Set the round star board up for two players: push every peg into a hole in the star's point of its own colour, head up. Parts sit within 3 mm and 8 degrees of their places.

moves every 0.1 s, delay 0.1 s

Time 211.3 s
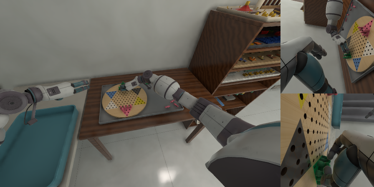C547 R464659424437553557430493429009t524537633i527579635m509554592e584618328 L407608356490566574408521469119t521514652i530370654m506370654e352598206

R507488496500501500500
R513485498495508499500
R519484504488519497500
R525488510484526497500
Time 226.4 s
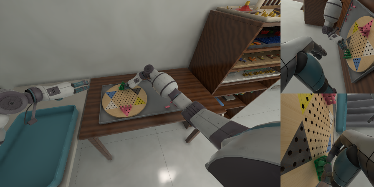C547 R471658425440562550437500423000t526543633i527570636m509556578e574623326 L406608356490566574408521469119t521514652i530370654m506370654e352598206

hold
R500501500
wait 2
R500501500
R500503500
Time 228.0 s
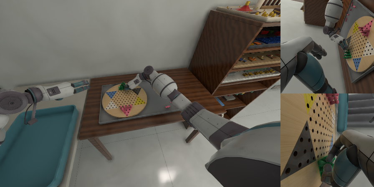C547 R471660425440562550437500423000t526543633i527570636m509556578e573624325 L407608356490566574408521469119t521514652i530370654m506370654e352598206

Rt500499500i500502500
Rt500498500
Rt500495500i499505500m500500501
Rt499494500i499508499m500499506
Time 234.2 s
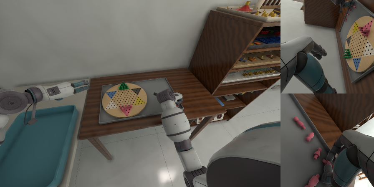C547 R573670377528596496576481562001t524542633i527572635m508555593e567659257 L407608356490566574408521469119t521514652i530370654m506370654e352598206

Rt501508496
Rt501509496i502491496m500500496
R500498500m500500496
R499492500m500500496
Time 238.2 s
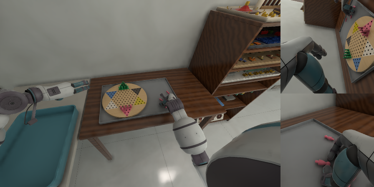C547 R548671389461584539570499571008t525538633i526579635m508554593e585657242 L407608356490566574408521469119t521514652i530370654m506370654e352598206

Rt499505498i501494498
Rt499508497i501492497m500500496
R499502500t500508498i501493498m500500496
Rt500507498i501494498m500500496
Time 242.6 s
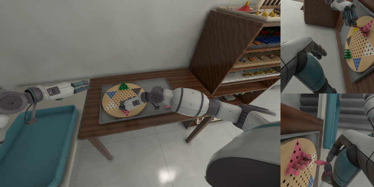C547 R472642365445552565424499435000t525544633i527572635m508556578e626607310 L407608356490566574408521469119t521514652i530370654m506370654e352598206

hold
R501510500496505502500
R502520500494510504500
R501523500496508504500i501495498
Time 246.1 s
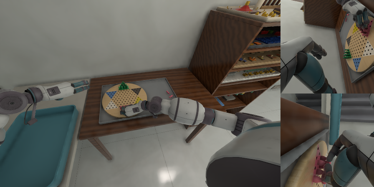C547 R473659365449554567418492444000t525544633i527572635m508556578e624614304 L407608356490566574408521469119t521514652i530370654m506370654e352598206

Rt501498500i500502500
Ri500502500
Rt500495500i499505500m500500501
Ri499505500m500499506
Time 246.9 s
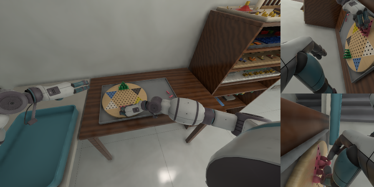C547 R473659365449554567418492444009t525538633i526578635m508555585e624614304 L407608356490566574408521469119t521514652i530370654m506370654e352598206

Rm500499505
R500499500m500500503
Rm500500502
R500498500
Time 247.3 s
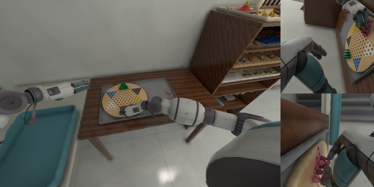C547 R473659365449554567418492444009t524537633i526579635m508554592e624614304 L407608356490566574408521469119t521514652i530370654m506370654e352598206

R502495498
R506489495499500500500
R518485498494506499500e512498488
R535484506487515497500e516502476
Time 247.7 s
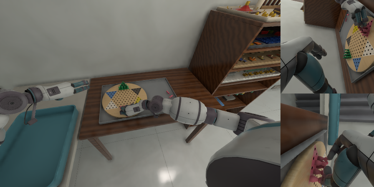C547 R475656364450555567417491445009t524537633i526579635m508554593e626613303 L407608356490566574408521469119t521514652i530370654m506370654e352598205

R548488514482521496500e520500474
R554493518482522497500e522494477
R555500520483522498500e522490479
R555500520484521498500e521487481
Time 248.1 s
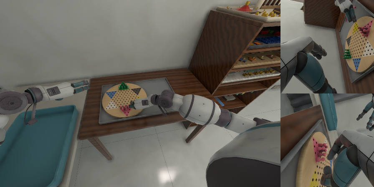C547 R493652369468571563406485470009t524537633i526579635m508554593e634612294 L407608356490566574408522469119t521514652i530370654m506370654e352598206

R556500520484522499500e520486483
R557501519484522499500e519487483
R557501518484522500500
R558500517485523500500
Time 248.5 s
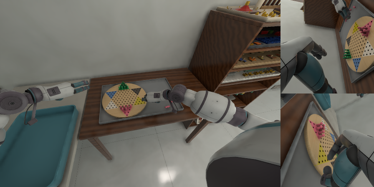C547 R521653377489587548402483508009t524537633i526579635m508554593e643605286 L407608356490566574408522469119t521514652i530370654m506370654e352598206

R558502517485524501500
R558501517485524501500e513492483
R559501516485524502500e510495484
R559502516485525502500e508497484
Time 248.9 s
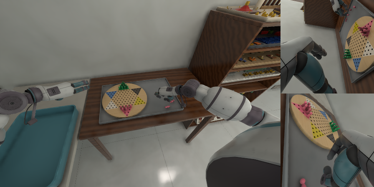C547 R542653382499595532410485540009t524537633i526579635m508554593e650599279 L406608356490566574408522469119t521514652i530370654m506370654e352598206

R557505516485528503500
R553510515484531504500
R539517510486527503500
R520520505491517501500
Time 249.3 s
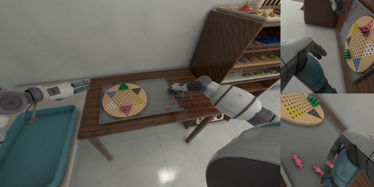C547 R567656388501600509434494575009t524537633i526579635m508554593e652600273 L406608356490566574407521469119t521514652i530370654m506370654e352598206

R506518502
R501509500499502499500
R500502500
hold
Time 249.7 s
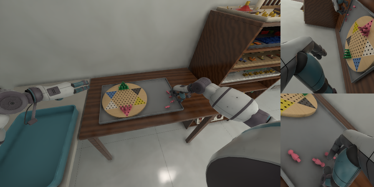C547 R572662389500600500446500584009t524537633i526579635m508554593e650604272 L406608356490566574408521469119t521514652i530370654m506370654e352598205

hold
R489509498501499500500
R480517496
R484519497501499499500
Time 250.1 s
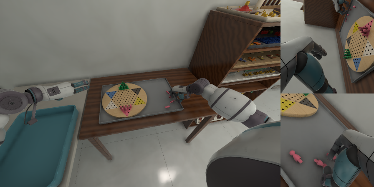C547 R569665388500600501446499584009t524537633i526579635m508554593e649605272 L406608356490566574408521469119t521514652i530370654m506370654e352598206

R494514499
R499511500
R501507500
R500504500
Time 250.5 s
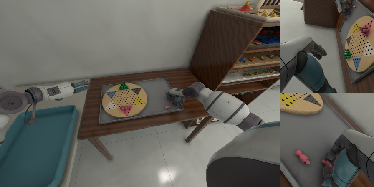C547 R566671388501600502445499584009t524537633i526579635m508554593e646609272 L406608356490566574408521469119t521514652i530370654m506370654e352598206

R500502500
hold
R500501500
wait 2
Rt500503500i500497500
Rt500505500i500496500
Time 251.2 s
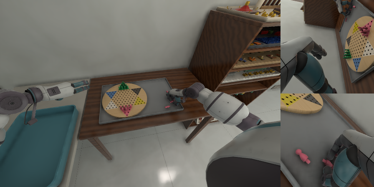C547 R566671388501600502445499584009t524537633i526579635m508554593e646610272 L406608356490566574408521469119t521514652i530370654m506370654e352598206

Ri500496500
Rt500503500i501496501
Rt500502500i501496501
Rt500499499i500499500
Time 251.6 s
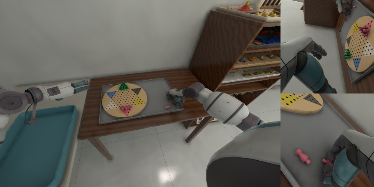C547 R566671388501600502445499584002t524542633i527574635m508554593e646610272 L406608356490566574408521469119t521514652i530370654m506370654e352598206

Rt500503498i500497498m500500497
Rt501507496i501494496m500499496
R500496500t501509496i501493496
R499486500t501509497i501491497m500500496
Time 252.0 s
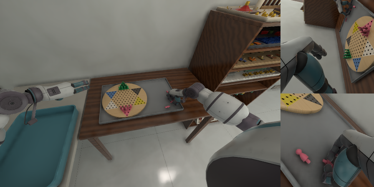C547 R566671388501600502445499584000t524543632i527573634m509554590e646610272 L406608356490566574408521469119t521514652i530370654m506370654e352598206

R489481503499508500500m500500496
R471482507499521500500m500500496
R456491510500531500500t502510497i502491496m500500496
R451501512500536500500t502510496i502490495m500500496
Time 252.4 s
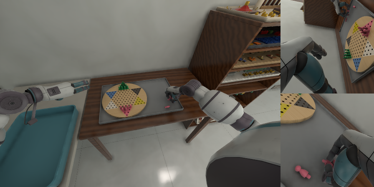C547 R558664390500600501463500593000t524543632i527572635m509554585e642614274 L406608356490566574407521469119t521514652i530370654m506370654e352598206

R460511510500529500500
R478517505501516499500m500500497
R494517501
R500511500m500501498
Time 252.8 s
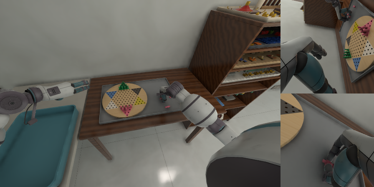C547 R546670393500600500497500600000t524544633i527572635m509554581e621633278 L407608356490566574408521468119t521514652i530370654m506370654e352598205

R500504500
Rm500502499
hold
hold
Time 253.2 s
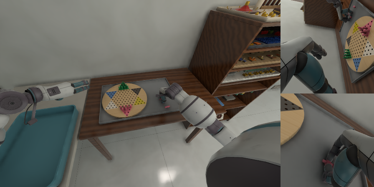C547 R546671393500600501496499600000t524544633i527572635m509556579e619634278 L407608356490566574408521469119t521514652i530370654m506370654e352598206

R500501500
hold
Rt501507497i501492496
R500500500t500502499i500497499
Rt500499500i500501500
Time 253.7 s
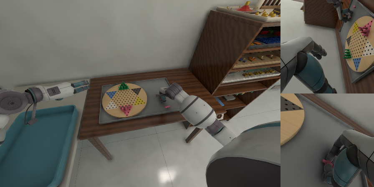C547 R546671393500600501496499600000t524544633i527572635m509556579e619634278 L406608356490566574408521469119t521514652i530370654m506370654e352598206

R500499500
R500499500500500501500i500501500
R502500501500500504500t500499500i500501500
R504500501499499508500t500497500i500503500
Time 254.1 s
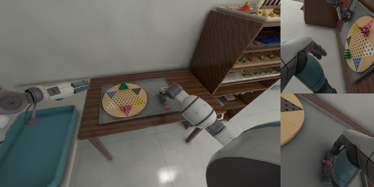C547 R546671393499600501496499600003t524542633i527574636m509556579e619634277 L406608356490566574408521469119t521514652i530370654m506370654e352598206

R507499500499497515500t500494500i499506499m500499504
R509499501499496521500m500500507
R511502501498497523500t500498501i499503500m500500507
R510503502498497522500m500500507
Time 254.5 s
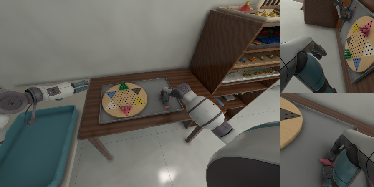C547 R547671393476597499492499600010t524537633i526579635m509555584e624633272 L406608356490566574408521469119t521514652i530370654m506370654e352598206

R508504501499498517500i500499500m500499506
R506503501500499512500i500499500m500499505
R503503501m500499503
R501504500m500500502
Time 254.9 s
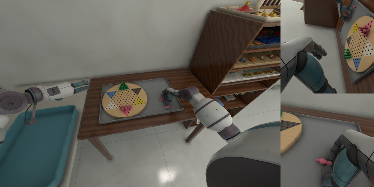C547 R549671394456590496489499599009t525538633i526579635m509554591e627631267 L407608356490566574408521469119t521514652i530370654m506370654e352598206

Rt499500500
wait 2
R501502502t499502500i500497500
R501502503t499504500i501495500
hold
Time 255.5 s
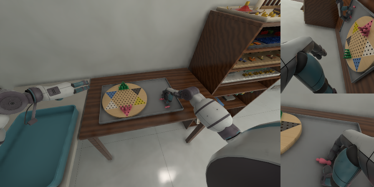C547 R550671394455589496489499599008t525538633i526578635m509555593e628632267 L407608356490566574408521469119t521514652i530370654m506370654e352598206

R500503500i500495500
Rt499502501i500495500
Rt499502501i500495500
Rt499499500i500499499
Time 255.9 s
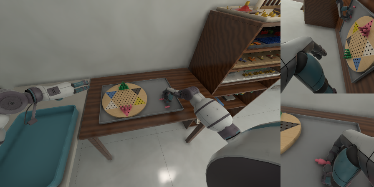C547 R550671394455589497489499599002t525542633i527573636m509555593e628631267 L407608356490566574408521469119t521514652i530370654m506370654e352598206

Rt500503498i501496497m500500497
Rt500507496i501493495m500499496
Rt500509497i501492496
Rt500509497i501491497m500500496
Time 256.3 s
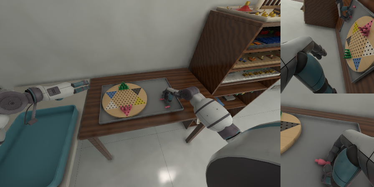C547 R550671394455589496489499599000t525542632i527571634m509554590e628631267 L407608356490566574408521469119t521514652i530370654m506370654e352598206

R500500500m500500496
R499492499t501509497i502491496m500500496
R499481498500499500500t501508497i502492496m500500496
R498462498501498500500t501505499i501495498m500500496
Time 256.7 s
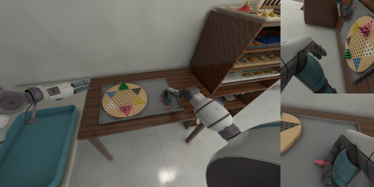C547 R550671394455589496489499599000t524543632i527570635m509554586e628631267 L407608356490566574408521469119t521514652i530370654m506370654e352598206

R494449497503495498500t501504499i500496498m500500496
R485449494509484494500m500500497e516479518
R475458491515474490500t501506497i501495497m500501497
R465474487519468488500t501507497i501494497
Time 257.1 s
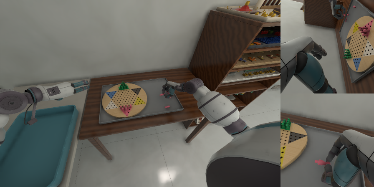C547 R546651392460591498478493597000t524542633i527570636m509554581e633625271 L406608356490566574408521469119t521514652i530370654m506370654e352598206

R458486484521466488500t501508496i501493496m500501499
R455495481523466489500t501509496i501492495
R453498480524467490500t502510496i502491495
R452499479525467491500
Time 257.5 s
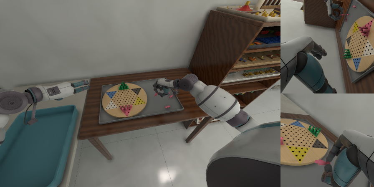C547 R531644386476596512434475570000t524543632i527570635m509555579e639615280 L407608356490566574408521469119t521514652i530370654m506370654e352598206

R453499479526468492500t502510496i502490496
R453500479528468493500e495494518
R452500479528469494500
R451500478529470495500
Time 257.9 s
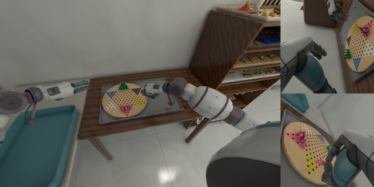C547 R510643378478590539407469520000t524543633i528570636m509555579e638611288 L407608356490566574408521468119t521514652i530370654m506370654e352598206

R452500478530470496500
R456502479531471497500
R460503482531472498500
R469504485528475500500e494489519
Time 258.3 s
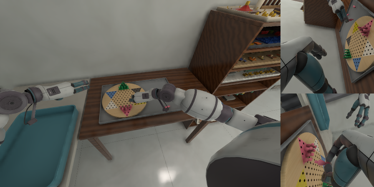C547 R490642370463569562408480467000t524543633i528570636m509555579e634609297 L407608356490566574408521468119t521514652i530370654m506370654e352598206

R479505490524479501500
R488508494517486501500
R494510498510492501500
R498508499504496500500t502509496i501492495
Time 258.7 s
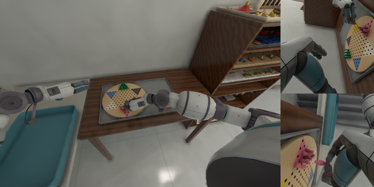C547 R479643366444546569422498438000t524543633i528570636m509555579e632606303 L406608356490566574408521469119t521514652i530370654m506370654e352598206

R499504499t502506498i501495497m500501499
Rt501504498i500496497
R500501500
hold
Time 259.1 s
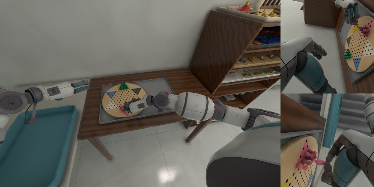C547 R478645366441543569424500435000t525543633i527570636m509556578e632606303 L407608356490566574408521469119t521514652i530370654m506370654e352598206

Rt501505498i501496498
hold
hold
R500511500498500503500
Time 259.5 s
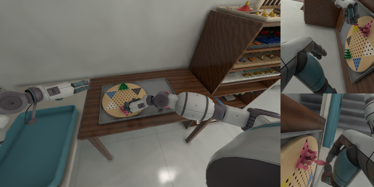C547 R478645366441543568424500435000t525543633i527570635m509556578e632606304 L406608356490566574408521469119t521514652i530370654m506370654e352598206

R500521500497500506500
R500524500i500495498m500500501
R500520499499500502500i500496498
R500512500i501495498
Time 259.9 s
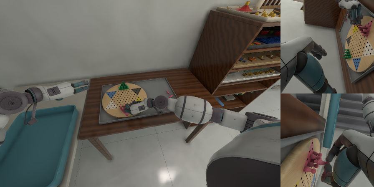C547 R478652366439542567424494435000t525543633i527570635m509556578e630611300 L406608356490566574408521469119t521514652i530370654m506370654e352598206

R500507500i501496498
R500502500
R500501500500500499500
hold
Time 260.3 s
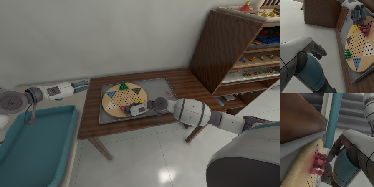C547 R478656366439542567424493435000t525543633i527570636m509556579e629614298 L406608356490566574408521469119t521514652i530370654m506370654e352598206

R500500500
hold
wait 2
R500501501
R500502501
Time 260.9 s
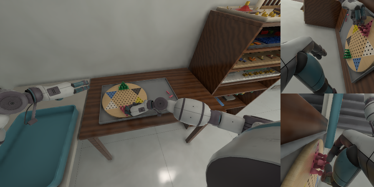C547 R478656366439542567424494435000t525543633i527570636m509556579e629613299 L406608356490566574408521469119t521514652i530370654m506370654e352598206

R500503500e500500500
R500503500
R500502500
hold
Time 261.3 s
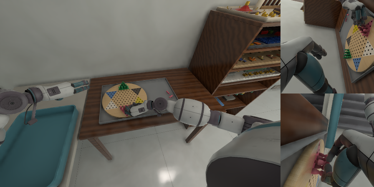C547 R478657366439542567424494435000t525543633i527570636m509556579e629613299 L406608356490566574408521469119t521514652i530370654m506370654e352598206

hold
R500501500
R500503500
R500505500
R500505500
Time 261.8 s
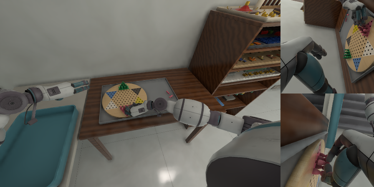C547 R478658366439542567424494435000t525543633i527570636m509556579e629614298 L406608356490566574408521469119t521514652i530370654m506370654e352598206

R500504500
hold
R500501500
hold
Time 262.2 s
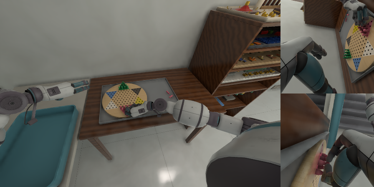C547 R478659366439542567424494435000t525543633i527570636m509556579e628615297 L406608356490566574408521469119t521514652i530370654m506370654e352598206

hold
Rt501503499i500498499
R500501500t501500500i500499500
Rt500499500i500501500
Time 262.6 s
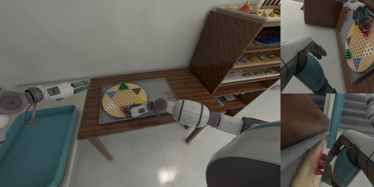C547 R478659366439542567424494435000t525543633i527570636m509556579e628615297 L406608356490566574408521469119t521514652i530370654m506370654e352598206

Rt500499500
Rt500499500i500502500
Rt500498500i500504500m500499502
Rt499494500i499507500m500499507
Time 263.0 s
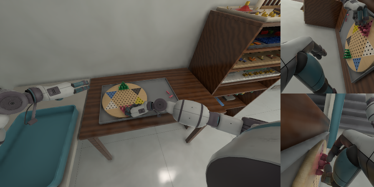C547 R478660366439542567424494435002t525542633i527571636m509556579e628615297 L406608356490566574408521469119t521514652i530370654m506370654e352598206

Rt499495500i499506500m500500507
Rt499497500m500500507
Rm500500507
Rt500501500m500499506
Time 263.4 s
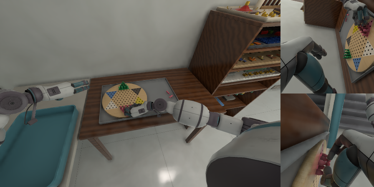C547 R478660366439542567424494435009t524537633i526578636m509556585e628615297 L406608356490566574408521469119t521514652i530370654m506370654e352598206

Rm500499504
R500499500
R500498500m500500501
R502494498499500500500
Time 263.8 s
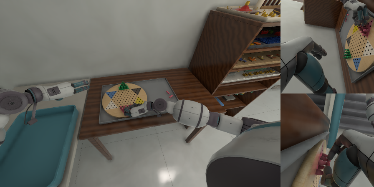C547 R478660366439542567424494435008t524538633i526579636m509554592e628615297 L406608356490566574408521469119t521514652i530370654m506370654e352598206

R506488495498501500500
R511485497490505501500e514477509
R515486503477511501500
R518489509470515502500
